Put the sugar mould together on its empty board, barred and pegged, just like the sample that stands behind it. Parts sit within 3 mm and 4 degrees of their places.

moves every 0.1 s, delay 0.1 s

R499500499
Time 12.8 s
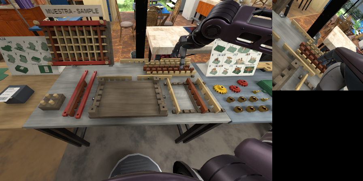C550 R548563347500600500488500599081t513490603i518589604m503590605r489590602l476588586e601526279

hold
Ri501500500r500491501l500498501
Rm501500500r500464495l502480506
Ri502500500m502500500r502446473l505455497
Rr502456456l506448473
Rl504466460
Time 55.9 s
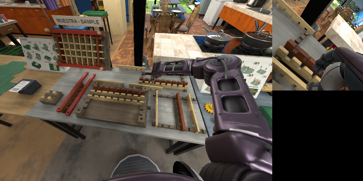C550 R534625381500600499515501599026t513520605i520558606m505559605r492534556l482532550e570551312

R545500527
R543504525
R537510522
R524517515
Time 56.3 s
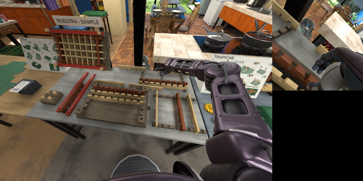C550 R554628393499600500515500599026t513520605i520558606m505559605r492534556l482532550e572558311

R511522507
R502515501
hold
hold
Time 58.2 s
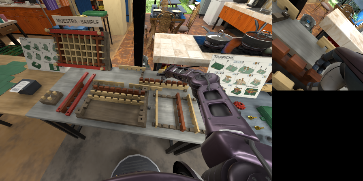C550 R557640395500600500514500599026t513520605i520558606m505559605r492534556l482532550e566568312

hold
Rt500506500i500494500m500495500
hold
Rt500506500i500494500m500495500
Rt500506500i500493500m500494500
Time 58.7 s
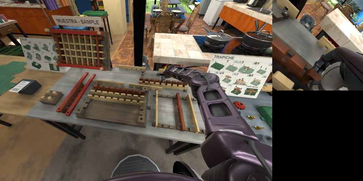C550 R557640395500600500514500599016t513525605i520553606m505554605r492534556l482532550e566568312

Rt500506500i500497500m500495500
Rt500501499i500499499
R499500498t500507497i499496498m500498498
Rt501511496i499493498m500496498r500500498l500500498
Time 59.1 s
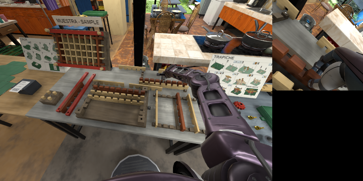C550 R557640395500600500514500599013t513526605i520552606m505551606r492534556l482532550e566568312

R499493498t501512497l501500498
R499480499r500500497
R499466499t501510497m499496498l501501498e511474500
R499457498r500500498
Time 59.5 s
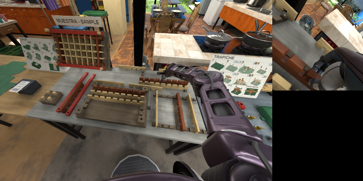C550 R557635395500600500514500599012t513527605i520551606m506552606r492534553l483532548e568566311

R492457492r500500498l500500498
R480463484
R467473476r500500498l500500498
R459485470
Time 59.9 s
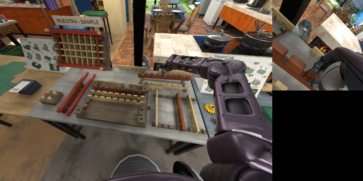C550 R552620391501600501514499599012t512527605i520551606m505552605r492534551l483533546e574553310

R455495468499500501500r499500498l500500498e500487499
R454498467e495490502
R454499467r500501498l500501499e491493504
R453499466e489496505
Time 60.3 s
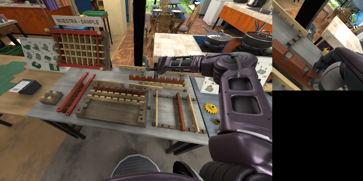C550 R535617379500600500514500599012t513527605i520551606m505552605r492534549l482533544e575547309

R453500466e484497507
R454499467e481498508
R454499466500500500500r499501499l500501499e479497508
R455499466e474499509
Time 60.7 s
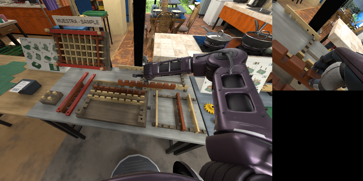C550 R516617365500600500514500599012t513527605i520551606m505552605r492535548l482534544e569545312

R454499466e471500509
R454499467e468498508
R454500467500500501500e459490507
R454499467e452481504
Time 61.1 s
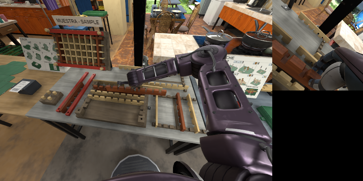C550 R495617350499600500514500599012t513527605i520551606m505552605r491535547l482535543e552543316

R454499466e451486502
R455499467e454495500
R455499467e451492496
R455499466e452498494
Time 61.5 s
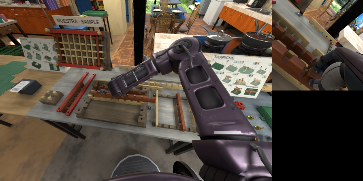C550 R479618338499600500514500599012t513527605i520551606m505552605r491535547l482535543e537540317

R459503469e461512495
R466510475e469521496
R477517484
R488521491
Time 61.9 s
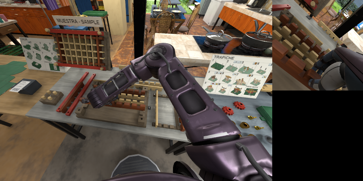C550 R462621326499600500515500599012t513527605i520551606m505552605r491535547l482535543e518545314

R496518496
R499510498
hold
R500499499
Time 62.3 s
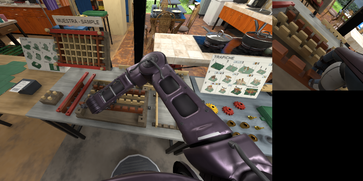C550 R461627325499600500514500599012t513527605i520551606m505552605r491535547l482535543e516549314

Rt502510497i498493497m500496498r500501500
hold
hold
hold
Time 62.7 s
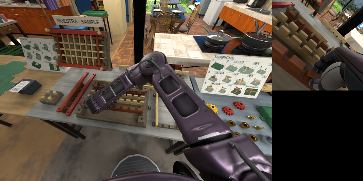C550 R461627325499600500514500599012t513527605i520551605m505551605r491536547l482535543e516549314

R501500499
hold
hold
hold
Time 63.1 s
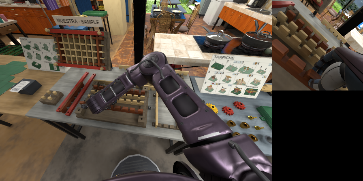C550 R461627326499600500514500599012t513527605i519551605m505551605r491536547l482535543e516549314

R499500495498500501500
R498501491497500501500
R498503490498500501500
R498504492
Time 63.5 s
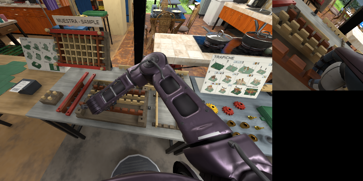C550 R461627323498600498514503599012t513527605i519551605m505551605r491536547l482535543e517550314

R500506496500500501500
R502507498500500502500
R503507499e504509502
R502506499
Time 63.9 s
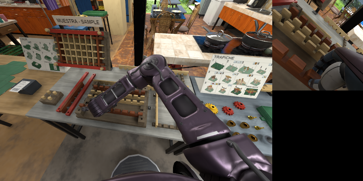C550 R461630322496600497514503599012t513527605i519551605m505551605r491536547l482535543e517553314

R501506499500500499500
R500506499500500498500
R499507499500500498500
R499507499500500498500
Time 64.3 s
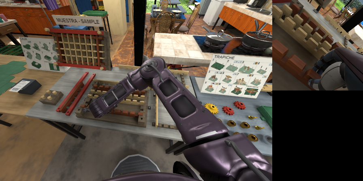C550 R462632322497600497514503599012t513527605i520551605m505551605r491536547l482535543e517554314

R499504499500500498500t500510497i499494498m500497499
hold
hold
R500501499t500508498i500495499
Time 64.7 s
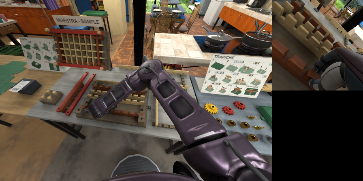C550 R461634322499600497514503599012t512527605i520551605m505551605r491536547l482535543e515556314

Rt500503500i500498500m500499500
R500502500t500499500i500501500m500501500
Rt500497500i499503500m500503500
Rt500495500i500505500m500506500
R500497499t500494499i500506499r500498502l500499503
R500486499t500496499r500499503e500487501
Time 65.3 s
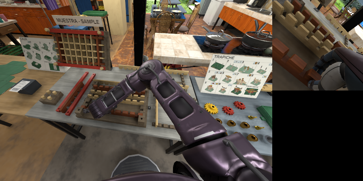C550 R461635322499600497514503599018t512523605i519554606m505554605r491536547l482535543e515556314

R502475500t500499500i500502500r500498506l500498505
R514473509l500500503
R528478518r500500503e527472506
R539488526r500500502l501500501e531472505
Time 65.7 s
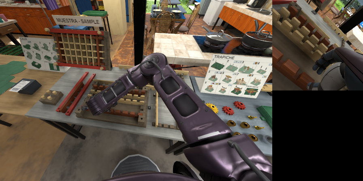C550 R464627324499600497514503599025t512520605i520558605m505558605r491534553l482533547e519550315

R544496529r500500502l500500501e538482505
R547500530501500500500l500500501e546494505
R547500530l500500501e549501503
R547500530e546501500
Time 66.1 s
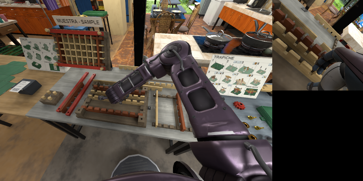C550 R481625336499600498514502599025t512520605i520558605m505558605r492534555l482534549e535542317

R547500530e542499497
R546500530e542504495
R546500530501500499500e546509492
R546500530e545515490
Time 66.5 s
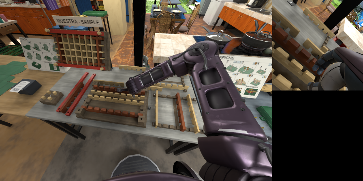C550 R501625349499600498514502599025t512520605i520558605m505558605r492534555l482533549e554543316

R546500530
R547500530e534509488
R545500529e530512488
R546500530e526509488
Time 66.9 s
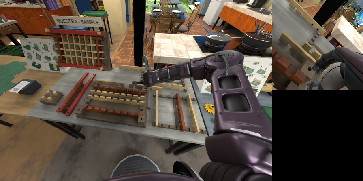C550 R520625362500600498514502599025t512520605i520558605m505558605r492534555l482533549e570547312

R547501530e518504491
R546500530e513503493
R544500529502500500500e509503495
R543504528e507511497
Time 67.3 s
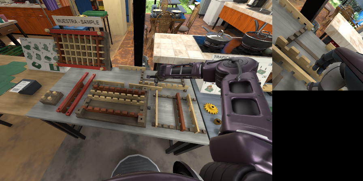C550 R542626376500600498514502599025t512520605i520558605m505558605r492534555l482533549e579550307

R538509525e503518498
R526518516
R512522507
R502515501
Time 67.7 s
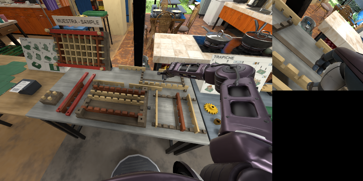C550 R555630385499600499514501599025t512521605i520558605m505558605r492534555l482533549e579556307

R499505499
R498500499
hold
hold
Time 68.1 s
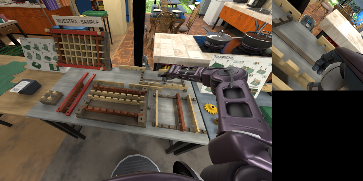C550 R556634385499600500514500599025t512521605i520558605m505558605r492534555l482533549e578559307

hold
hold
R498498499
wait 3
R499508498500501499500
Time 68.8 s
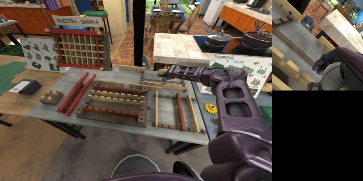C550 R556634385499600500514500599025t512521605i520558605m505558605r492534555l482533549e578559307

R500515498
R500516499
R500511499
R499505499
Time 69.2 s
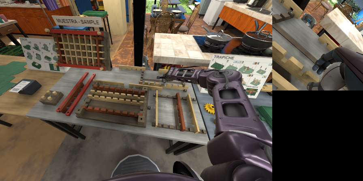C550 R556639385500600500515500599025t512521605i520558605m505558605r492534555l482533549e577562308

hold
hold
Rt500506500i500495500m500495500l501499501
hold
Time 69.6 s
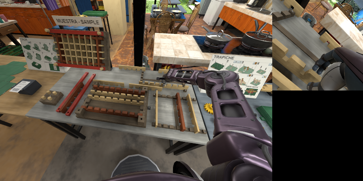C550 R556640385500600500515500599024t512521605i520558605m505558605r492534555l482533549e576563308

Rt500506500i500494500m500495500
Rt500506500i500494500m500495500
Rt500506500i500494500m500495500
Rt500506500i500494500m500495500
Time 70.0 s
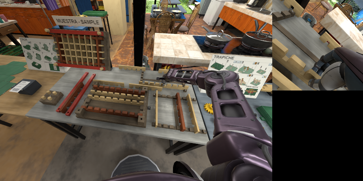C550 R556640385500600500515500599010t512528605i520550606m505551605r492534555l482533550e576563308

Rt500501500i500499500m500495500
Rt501505498i500497499m500499499
Rt501510496i499495498m500497498r500500498l500500498
Rt501511496
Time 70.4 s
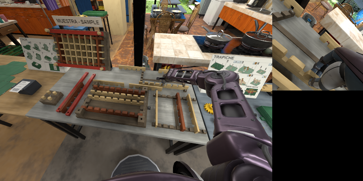C550 R556640385500600500515500599007t512529605i520548606m505549606r492534555l482532550e576563308

R499497499t501510497m500496498r500500497
R499486499i499494498l501500498
R499473499r500500498
R499462498e510475496
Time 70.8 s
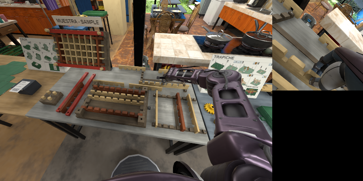C550 R556635385500600500515500599006t513530605i520548606m506549605r492534552l483533547e578560307

R496457496r500500498l500500498
R485460491
R472468484500500500500
R459480477i499495498r500501498l500501499
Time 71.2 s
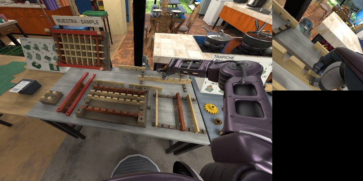C550 R552621383500600500515500599006t512530605i520548606m506549605r492534551l482533546e580552306

R452491473
R451497472e489495506
R450499472e483494509
R450499472500500501500e479497511
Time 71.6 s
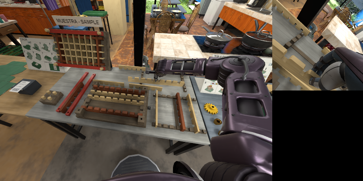C550 R533617373500600501515499599006t512530605i520548606m506549605r492534549l482534545e578548307

R450500472r500501499l500501499e477498511
R450500472
R450499472
R451499472e468501511
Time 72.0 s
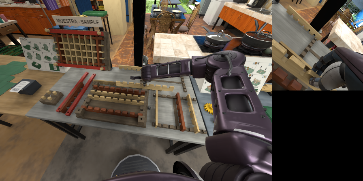C550 R510617360499600501515499599006t512530605i520548606m506549605r492535548l482535544e566547313

R450499471e462491510
R450499472500499501500e453485509
R450499472e449484506
R451499472e447483502
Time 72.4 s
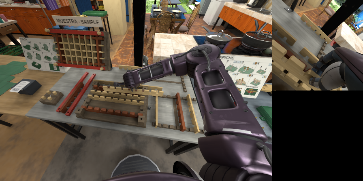C550 R492618350499600501514499599006t512530605i520548606m506549605r492535548l482535544e553545316

R451499471e448490499
R451499472
R452500473
R461507478
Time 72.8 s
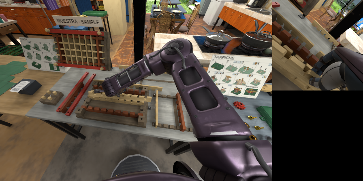C550 R472618339499600501514500599006t512530605i520548606m506549605r492535548l482535544e532541316

R471515483500500501500e475523497
R484518490e490529500
R495517496e498525501
R500513500e501515501
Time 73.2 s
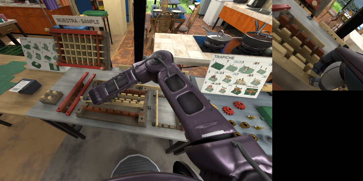C550 R462624333498600500515500599006t512530605i520548606m506549605r492535548l482535544e521552315

R501509499e502509500
R500503499e500504500
Re500501500
hold
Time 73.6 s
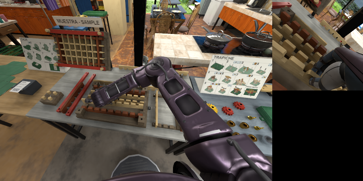C550 R462628333498600501514500599006t512530605i520548606m506549605r492535548l482535544e521555315

hold
hold
hold
hold
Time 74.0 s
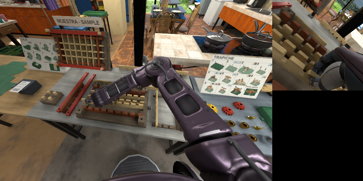C550 R462627333498600501514500599006t512530605i520548606m506549605r492535548l482535544e521555315

R500500499t503510497m499496498
hold
hold
hold
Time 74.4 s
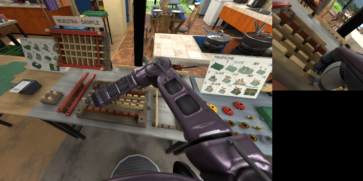C550 R462628333498600501514500599006t513530605i520548606m505549605r492535548l482535544e521555315

R500502498499500500500
R501504497498500501500
R501504497t501509497
R500504497500500501500
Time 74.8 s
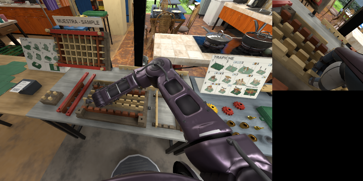C550 R463629333497600499514502599006t513530605i520548606m505549605r492535548l482535544e522556316

R500504497500500501500
R499503497500500502500
R500503497
R500502497
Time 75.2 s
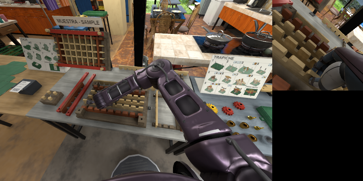C550 R463630332495600499514502599006t513530605i520548606m505549605r492535548l482535544e522557316

R500501498
hold
hold
R500496501500500501500
R500492504500500503500e502490501
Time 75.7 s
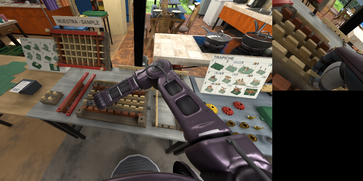C550 R463631332494600499514502599006t513530605i520548606m505549605r492535548l482535544e523557316

R500494504500500503500e502487501
Re499491500
R500502500500500501500
R500503500
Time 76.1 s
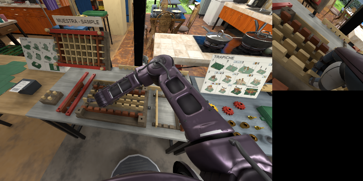C550 R463629333492600499514503599006t513530605i520548606m505549605r492535548l482535544e523553316

R501504501500500501500
R501503502
R501503501501500501500t500509497i499494498m500497499
R501502500
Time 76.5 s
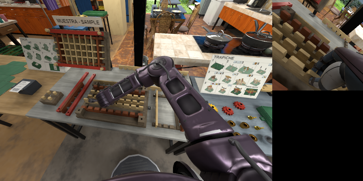C550 R463631334490600499514503599006t513530605i520548606m505549605r492535548l482535544e524555316

R500501500500500501500
hold
hold
hold
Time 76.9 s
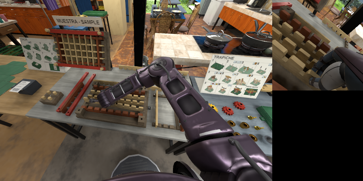C550 R463631334489599499514503599006t513530605i520548606m505549605r492535548l482535544e524555316

R500500497502499498500
R500501495503499496500
R500504496502499496500
R499506498
R499508499500500498500e498512499
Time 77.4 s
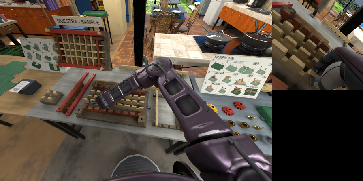C550 R464632333493600501513500599006t513530605i520548606m505549605r492535548l482535544e523556316

R498507499499500497500e500513499
hold
R499501499
hold
